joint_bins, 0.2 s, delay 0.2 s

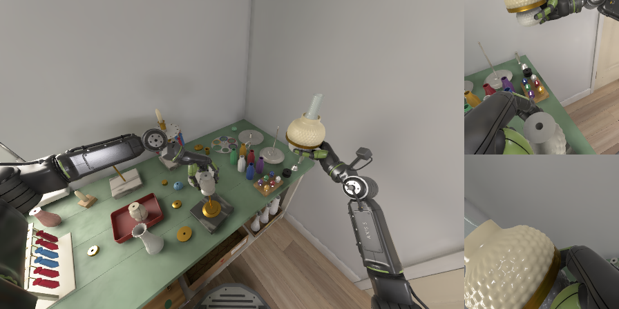R joints 8 27 7 111 -126 37 -115, 563 -253 291, 56 82 -11, 83 -56 0, 72, tips 15 5 124, 24 91 125, 5 93 125, -10 43 56, -22 41 51. L joints 80 49 -87 100 113 -53 -10, 439 93 216, -36 -23 -90, -54 84 0, 43, tips 15 -17 124, 24 -76 125, 6 -74 126, -10 -43 56, -22 -42 50. Torso joints 451. Base. Head 1 43. Camera 108 0 665, 73 1 -68, 1 -100 0

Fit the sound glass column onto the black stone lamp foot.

128 128 128 128 128 128 128 150 128 128 128 128 128 128 128 128 128 128 128 128 128 128 128 117 126 125 123 124 136 120 74 128 128 128 128 128 128 128 128 128 128 128 128 128 128 128 128 128 128 128 128 128
